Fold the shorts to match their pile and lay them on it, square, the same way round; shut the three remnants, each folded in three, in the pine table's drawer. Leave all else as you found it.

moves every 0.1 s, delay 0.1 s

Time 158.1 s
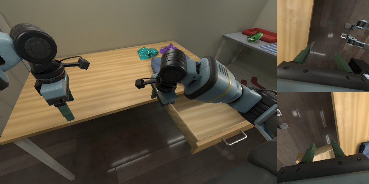C543 R518601338490597524467474591050e595576310 L445583317500600500537500407077e394530259 E480543

B512500500
B523500500
B533500500
B542500500
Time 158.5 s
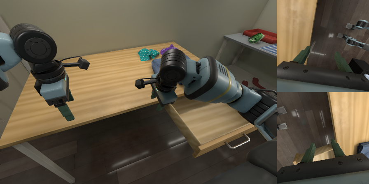C543 R518600338490597524467474591050e595576309 L445583318500600500537500407077e394530258 E480543

B549500500
B556500500
B561500500
B566500499
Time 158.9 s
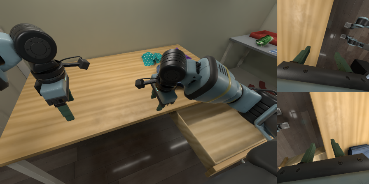C543 R518601338490597524467474591050e594576311 L445583318500600500537500407077e394530259 E480543

B568500499
B569500500
B569500500
B567500500
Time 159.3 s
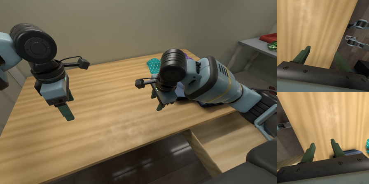C543 R518601338490597524467474591050e595576307 L445583317500600500537500407077e395530256 E480543

B564500500
B560500500
B554500499
B547500499
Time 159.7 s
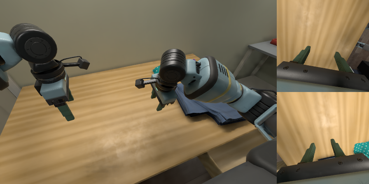C543 R518601338490597524467475591050e595575307 L445583317500600500537500407077e395530256 E480543

B539500500
B530500500
B521500500
B511500500
